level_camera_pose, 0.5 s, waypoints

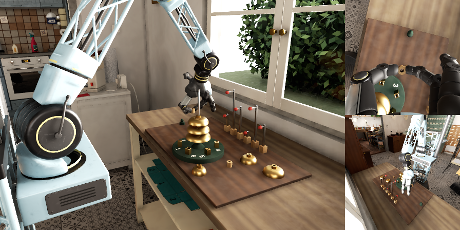R 85 395 1167, -17 92 37, 83 -7 55, 12, tips 0 -20 157, 30 102 173, 0 15 159, -30 105 172. Base. Camera 529, -1 33 94, 100 2 0
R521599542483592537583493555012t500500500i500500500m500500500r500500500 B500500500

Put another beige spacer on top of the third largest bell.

R519573524488591539591494540000t500512494i500495502m500482490r500490505
